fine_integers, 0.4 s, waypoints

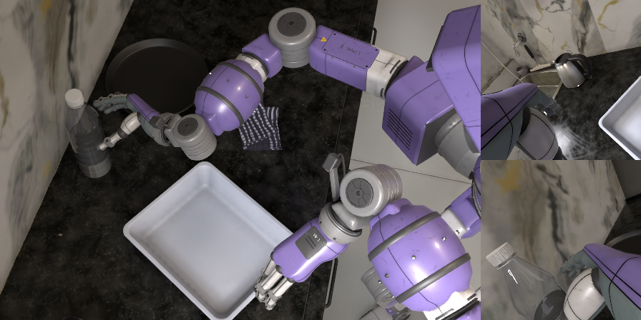R 610 -568 151, 84 -35 -41, -39 -92 0, 92, tips 15 -7 124, 21 100 125, 4 101 125, -12 101 122. L 495 -59 274, 0 0 -100, -100 0 0, 96, tips 15 12 123, 21 -106 124, 4 -106 125, -13 -107 122. Camera 793 238 1259, -29 -45 -85, -85 52 2
61034,-56799,15133,24260,-4917,15602,9239,1506,-702,12409,2101,10023,12529,402,10050,12527,-1245,10069,12163,49504,-5903,27375,22231,-22183,3,9600,1508,1198,12309,2108,-10569,12422,399,-10624,12529,-1252,-10687,12156

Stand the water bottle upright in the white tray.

64165,-58137,13597,24274,-4898,15570,9243,1497,-709,12405,2111,10072,12521,397,10025,12528,-1250,10044,12167,49491,-5920,27375,22228,-22184,-6,9600,1508,1198,12309,2108,-10570,12422,399,-10624,12529,-1252,-10687,12156
